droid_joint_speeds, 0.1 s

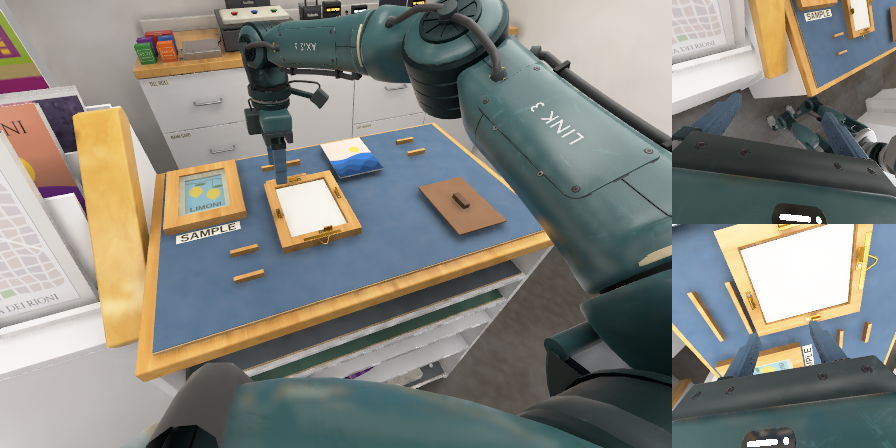R joints 103 5 -123 42 -51 82 120, 601 -86 96, -9 7 -99, -100 1 9, 67. L joints 11 71 18 104 108 -101 -11, 386 389 184, 21 -55 -81, -57 -74 36, 110. Torso joints 411. Base. Head -20 46. Camera 105 -28 440, 65 -24 -72, -34 -94 0

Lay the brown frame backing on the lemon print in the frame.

[0.29, 0.59, 0.02, 0.96, -0.25, -0.26, -0.70, 0.49, 0.00, 0.00, 0.00, 0.00, 0.00, 0.00, 0.00, 0.00, 0.000, 0.000, 0.000, 0.00, 0.00, 0.00]
